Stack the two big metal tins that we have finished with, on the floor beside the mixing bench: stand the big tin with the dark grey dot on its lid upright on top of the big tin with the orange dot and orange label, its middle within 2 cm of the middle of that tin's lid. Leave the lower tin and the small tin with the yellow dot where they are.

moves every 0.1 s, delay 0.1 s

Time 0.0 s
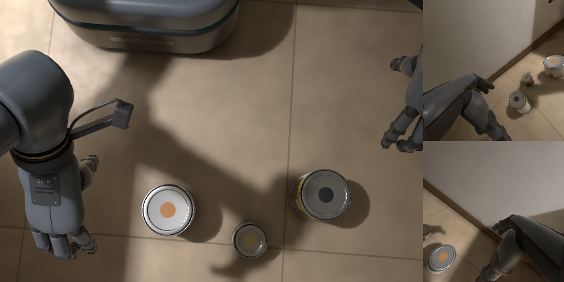C581 R455650251500600500492500400096t517487622i529606624m506607625r482607621e376598317 L566655289500600500508500600096t517513622i529394623m506393625r482393621e575632398

hold
Lt500501499i500498499
Lt500508497i501491496m500495498r500498499
Lt500515492i502484491m500490494r499492495
Lt500519489i502479486m500482488r498485490
Lt500516488i502483487m500482486r498483488
Lr499489492
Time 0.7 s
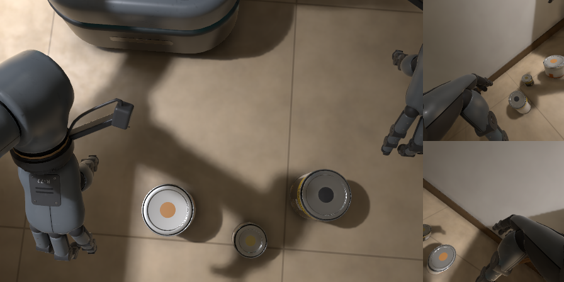C581 R455650251500600500492500400096t517487622i529606624m506607625r482607621e376598317 L566655289500600500508500600096t517527615i531380616m506382618r481385616e575632398

Lt500505495i501496494m500493494r499492494
Lr499494495
Li500499499
R500502500 L500502500r500498498
R500508500e500508500 L500508500e500508500
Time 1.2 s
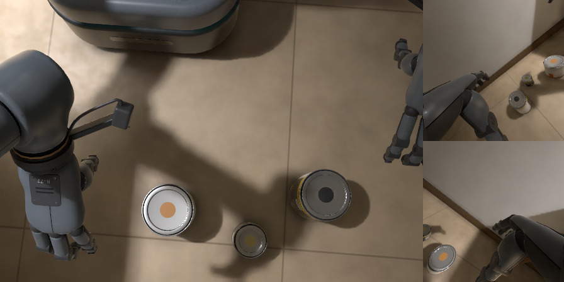C581 R455650251500600500492500400096t517487622i529606624m506607625r482607621e376598317 L566654289500600500508500600096t517537606i532370606m506369607r480370604e575632398

R500517500e500517500 L500516500e500517500
R500524500e500522500 L500523500e500522501
R500525500e500523500 L500525500e499522501
R500523500e500522500 L500525500e499522501
R500522500e500522500 L500523500e500521500
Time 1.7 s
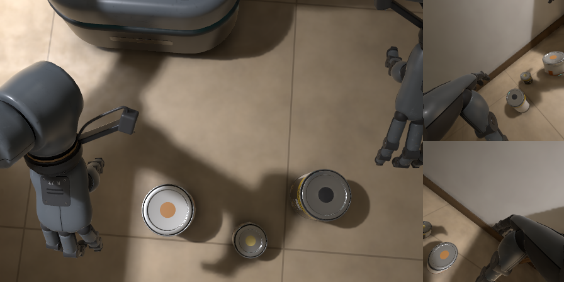C581 R455660251500600500492500400096t517487622i529606623m506607625r482607621e377607317 L566664289500600500508500600096t517537606i532370607m506369607r479369604e575641399

R500520500e500521500 L500520500e500521500
R500520500e500520500 L500520500e500521500
R500520500e500520500 L500520500e500521500
R500517500e500519500 L500517500e501520499
R500510500e499514500 L500509500e502515498
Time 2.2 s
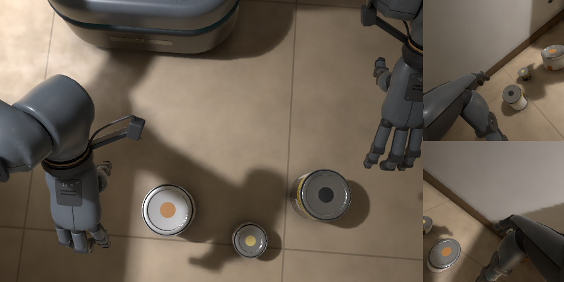C581 R455672251500600500492500400096t517487622i529606624m506607625r482607621e377618317 L566676289500600500508500600096t517537606i532370607m506369607r479369604e574652399

hold
hold
hold
hold
hold
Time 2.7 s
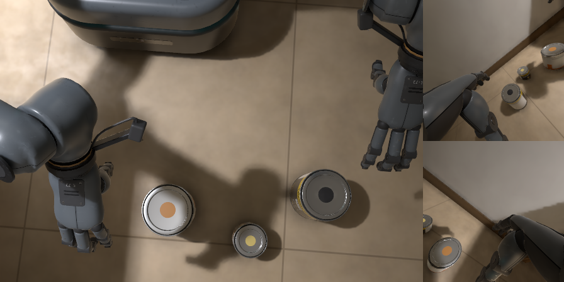C581 R455674251500600500492500400096t517487622i529606624m506607625r482607621e377622317 L566678289500600500508500600096t517537606i532370607m506369607r479369604e575656398

L502508498498498506500
L505515495497495512500
L507519493496494516500
L507519493495494517500
L507520493495494517500
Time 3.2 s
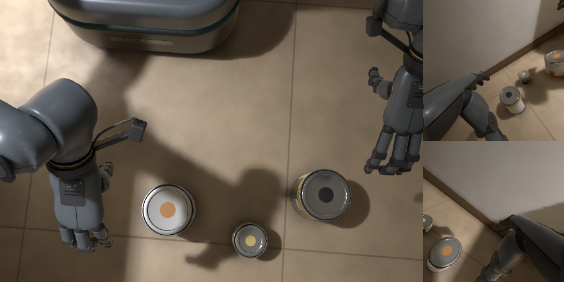C581 R455674251500600500492500400096t517487622i529606624m506607625r482607621e377622317 L568683287485599496502504600096t517537606i532370607m506369607r479369604e571660399

L507521493495494517500
L507521493495493517500
L506521494495493517500
L506521494496494517500
L506522493496494517500
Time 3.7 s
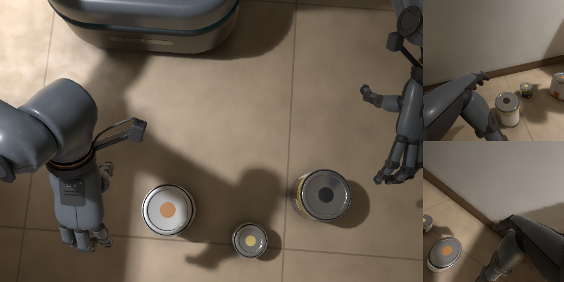C581 R455674251500600500492500400096t517487622i529606624m506607625r482607621e377622317 L570694282456588483487512598096t517537606i532370607m506369607r479369604e563668399

L505521493495493516500
L505521494495493516500
L505521494495494517500
L505522494496494517500
L504522493496493517500
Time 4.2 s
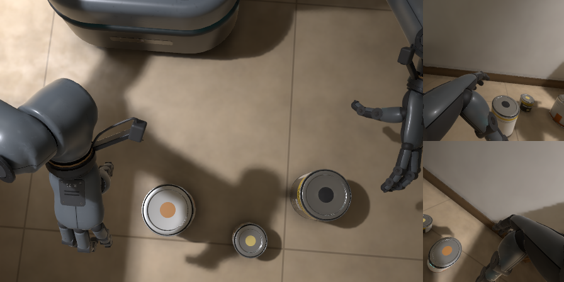C581 R455674251500600500492500400096t517487622i529606623m506607625r482607621e377622317 L573705278433568470472514595096t517537606i532370607m506369607r479369604e556675394

L504522493495493517500
L503522493495494517500
L503523494496494517500
L502523494496494516500
L502523494496493516500
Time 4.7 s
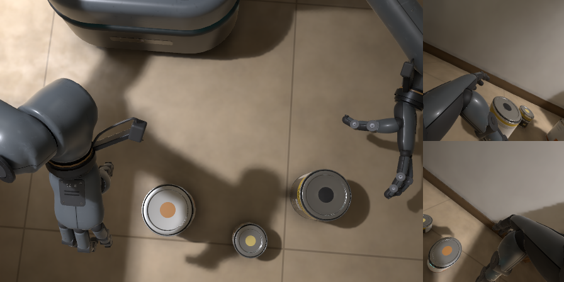C581 R455674251500600500492500400096t517487622i529606624m506607625r482607621e377622317 L574716274420540456457511590096t517537606i532370607m506369607r479369604e550680385

L500523493496493517500
L500522494496494517500
L498521494496494516500
L497518495496494514500
L497511497498497508500
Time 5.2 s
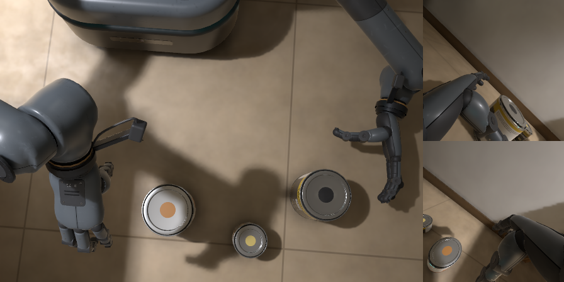C581 R455674251500600500492500400096t517487622i529606623m506607625r482607621e377622317 L574727270418511444444502583096t517537606i532370607m506369607r479369604e546681372

hold
L501500500500500500500
hold
L500500500
L499500499
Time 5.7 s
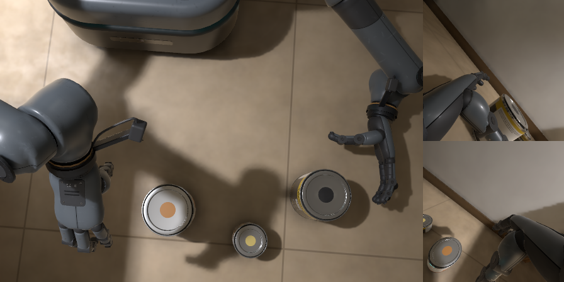C581 R455674251500600500492500400096t517487622i529606624m506607625r482607621e377622317 L574729270419503442442500581096t517537606i532370607m506369607r479369604e546681368

L494504497
L488509493
L479513487
L473513482
L473509482
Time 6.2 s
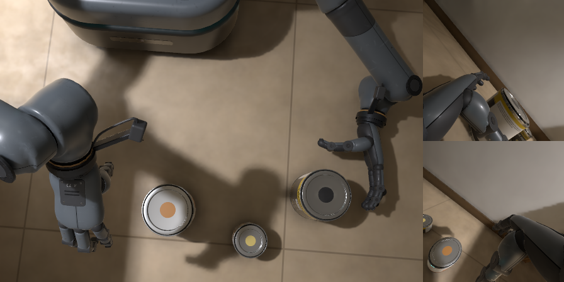C581 R455674251500600500492500400096t517487622i529606624m506607625r482607621e377622317 L567733265419503442442500581096t517537606i532370607m506369607r479369604e544681365

L477505485
L483502488
L487500490
L493500495
hold
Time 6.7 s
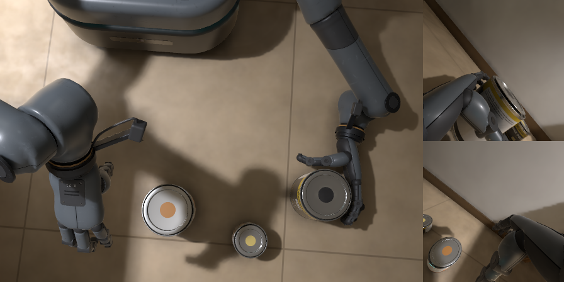C581 R455674251500600500492500400096t517487622i529606623m506607625r482607621e377622317 L557735258419503442442500581096t517537606i532370607m506369607r479369604e539682361

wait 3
Lt500495503i499507505m500505504r501505505
hold
Lt500495504i499506505m500505505r501506505
Lt500496505i499504503m500504504r501506505
Lt500496505i499504504m500505504r501506504
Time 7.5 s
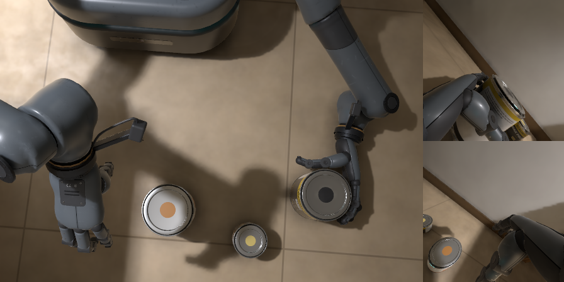C581 R455674251500600500492500400096t517487622i529606624m506607625r482607621e377622317 L557736258419503442442500581096t517532609i531376612m506374611r480374609e539682361

Lt500495504i499505504m500506504r501506504
Li499505504m500505504r501506504
Li499506504m500505503r501505503
Lt500498501i499506504m500505504r501505503
Li500502501m500505504r500505503
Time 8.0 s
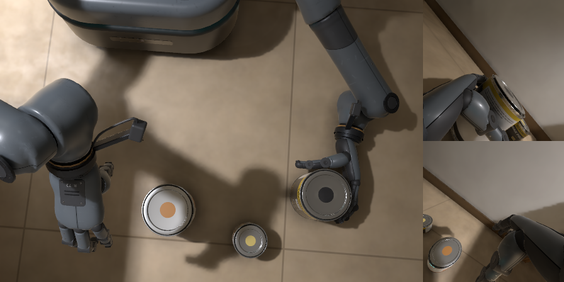C581 R455674251500600500492500400096t517487622i529606624m506607625r482607621e377622317 L557736258419503442442500581096t517526615i530383617m506381618r481384615e539682361

Lt500498500i500501500m500505503
Lt500496501m500506503r500504503
Lt500495502m500506503r500499500
Lt500495502m500503501r500499499
Lt500495503m500500499
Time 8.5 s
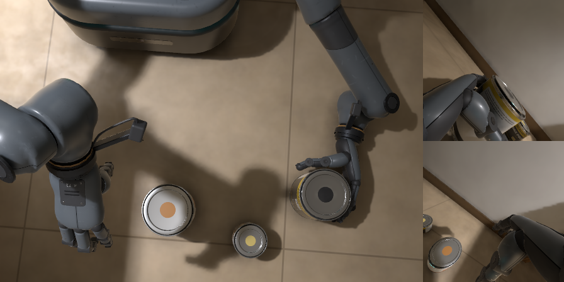C581 R455674251500600500492500400096t517487622i529606624m506607625r482607621e377622317 L557736258419503442442500581096t517521617i530385618m506389623r482388619e539682361

hold
Lt500496502
Lt500496502
Lt500496502m500499500
hold
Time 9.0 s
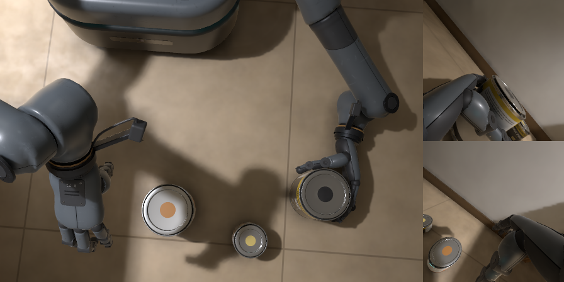C581 R455674251500600500492500400096t517487622i529606624m506607625r482607621e377622317 L557736258419503442442500581096t517515621i530385618m506388622r481387618e539682361

Lt500496501
Lt500491503i500505502m500503501r500501500
Lt500470504i499515505m500510501r500503501
Lt501451501i498525506m500515502r500506502
Lt502447498i498527506m500517502r500506502
Lt502451498i498526506m500517502r500507502
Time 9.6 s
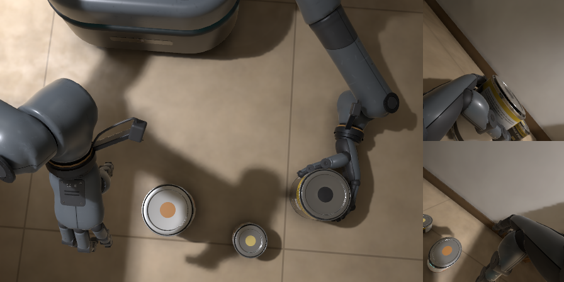C581 R455674251500600500492500400096t517487622i529606624m506607625r482607621e377622317 L557736258419503442442500581096t517504624i530389619m506389622r482388618e539682361

Lt502452498i499526506m500518502
Li499526506r500507502
Li499526506
L499496500
L500488500
L500473499
L503457498e498505533
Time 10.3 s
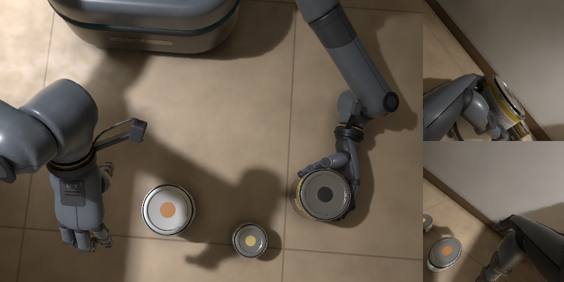C581 R455674251500600500492500400096t517487622i529606624m506607625r482607621e377622317 L557735259419504442442499581096t514504624i530389619m506389622r481388617e538683363

L500447498t508452498i499526505r500508503e506502537
L498442499t506450497i498526505m500516502r500506502
L490442498499503500500
L479448497499506500500
L467461495499510500500
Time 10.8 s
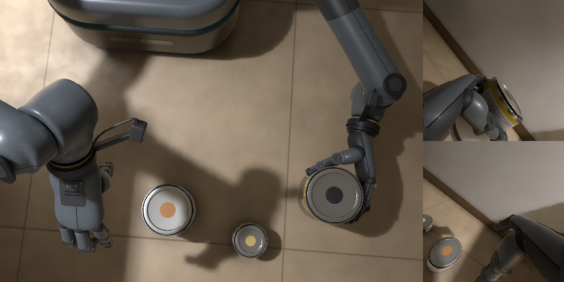C581 R455674251500600500492500400096t517487622i529606624m506607625r482607621e377622317 L555709258418504443443499582096t511504623i530389620m506388622r481387617e539684380

L456475494498513500500
L450487493499514500500t509451497i498526505m500518502
L448493493499515500500
L449496493499515500500
L449497493499515500500
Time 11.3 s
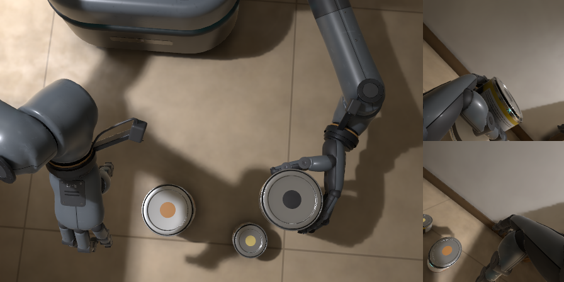C581 R455674251500600500492500400096t517487622i529606624m506607625r482607621e377622317 L532699256407503464464499593096t511503623i530389620m506388622r481387617e540684380

L456498494499512499500
L467498496499509499500
L481498498500506500500t509451497r500507502
L492498499
hold
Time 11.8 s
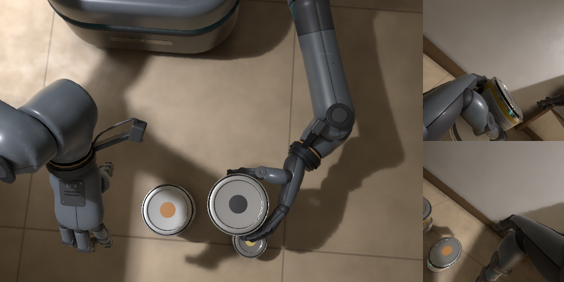C581 R455674251500600500492500400096t517487622i529606624m506607625r482607621e377622317 L511699254401503484484499599096t512504623i530389619m506388622r481387617e538684372

hold
hold
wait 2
L500496500
hold
hold
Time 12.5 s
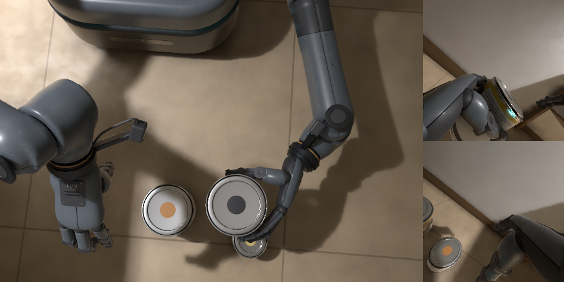C581 R455674251500600500492500400096t517487622i529606624m506607625r482607621e377622317 L511698253401503484484499599096t513504624i530389619m506388622r481387617e538684372

hold
L492497499499502500500e503499497
L482497498499505500500
L470497497499509500500
L461498496500511500500
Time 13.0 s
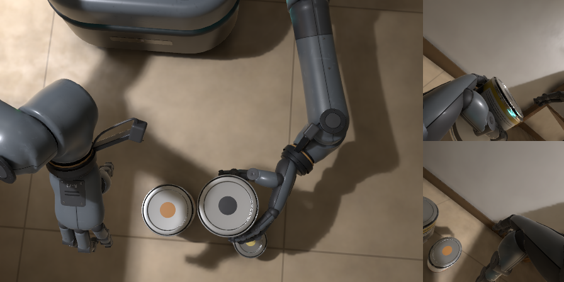C581 R455674251500600500492500400096t517487622i529606624m506607625r482607621e377622317 L505698253401503489489500599096t513504624i530389619m506388622r481387617e539684371

L454498495500513500500
L454498495500513501500
L458501495499512501500
L464505496499511500500
L478509498500507500500
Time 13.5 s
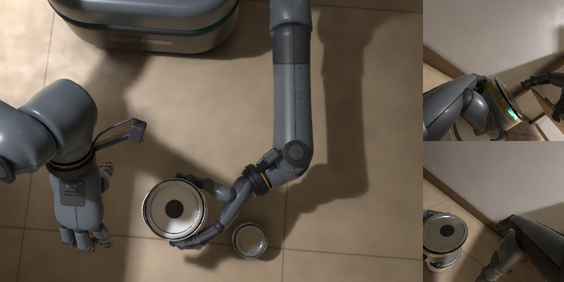C581 R455674251500600500492500400096t517487622i529606624m506607625r482607621e377622317 L482699251401502512512500599096t513504624i530389619m506388622r481387617e534683358

L490511499
L498511500t507452497r500506502
L500507500
L500504500
hold
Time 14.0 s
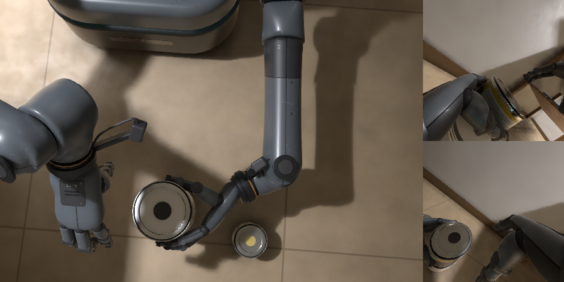C581 R455674251500600500492500400096t517487622i529606624m506607625r482607621e377622317 L478705250401501516516500599096t515503624i530388619m506388622r481388617e531682353

Lt503452497i498527506
hold
L500502501t501464500i499521505m500513502r500504502
Lt500488502i500507503m500504501r500501501
Lt500501500i500499500m500499500r500500499
L499502502t500501500i500499499m500499499r500499499
Lt500501500i500499498m500498498r500498498
Li500499498m500498498r500497498
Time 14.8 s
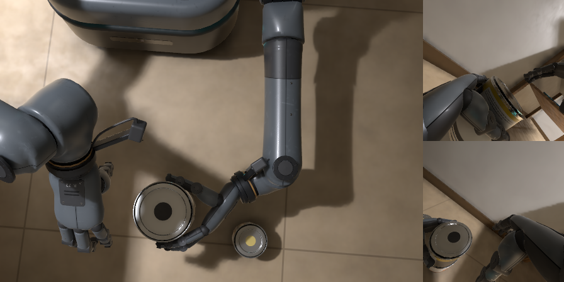C581 R455674251500600500492500400096t517487622i529606623m506607625r482607621e377622317 L478705250401501516516500599096t516507623i530386618m506386621r481386616e531682352

Lt500505499i501494496m500495496r499494496
Lt501519492i502486490m500489492r499490493
Lt501527486i502486490m500486489r499487491
Lt501523485i501492494m500489491r499490492
R500499500 Lt501512491
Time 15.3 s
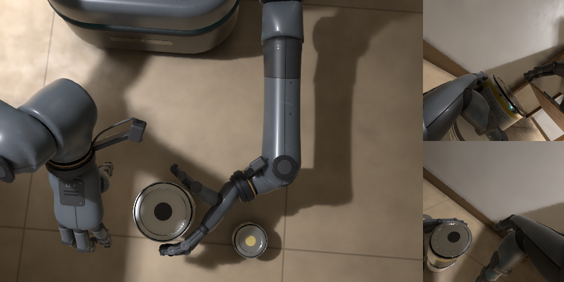C581 R455674251500600500492500400096t517487622i529606624m506607625r482607621e376622317 L478705251401502516516500599096t516529613i532371607m506373611r480373607e531682353

Lt500504495
Lt500501498
hold
L501500499
L508500498
L518499497
L530498495
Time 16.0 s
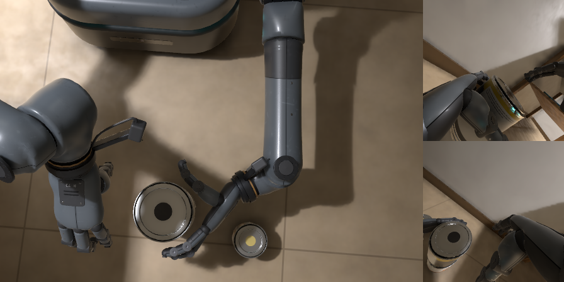C581 R455674251500600500492500400096t517487622i529606624m506607625r482607621e376622317 L479705250401502516516500599096t517537606i532370606m506369607r480370604e531682352

L539495493
L543492492
L541489493
L532490495
L522492496
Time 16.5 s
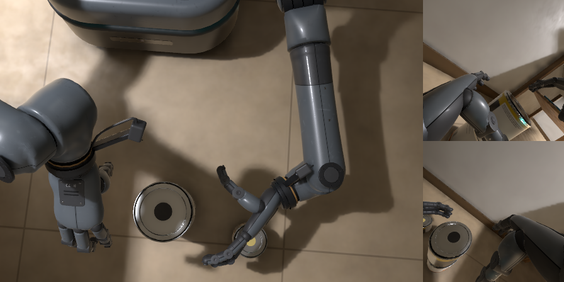C581 R455674251500600500492500400096t517487622i529606624m506607625r482607621e376622317 L499702247401502516516500599096t517537606i532370606m506369607r480370604e539678348

L511496498
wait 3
L500500500
hold
L500501500
hold
hold
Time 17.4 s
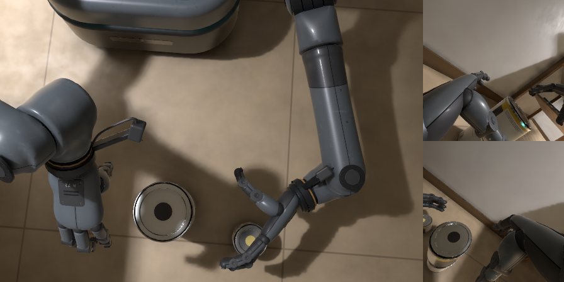C581 R455674251500600500492500400096t517487622i529606623m506607625r482607621e376622317 L505701246401502516516500599096t517537606i532370606m506369607r480370604e541676346

hold
hold
hold
hold
hold
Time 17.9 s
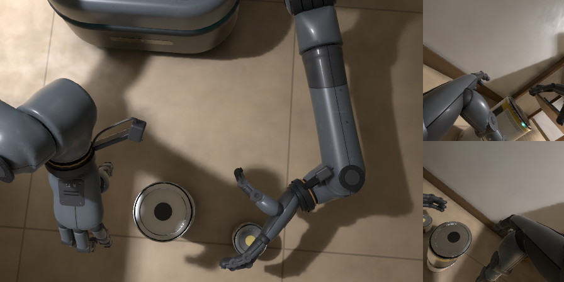C581 R455674251500600500492500400096t517487622i529606624m506607625r482607621e376622317 L505701246401502516516500599096t517537606i532370606m506369607r480370604e541676346

hold
hold
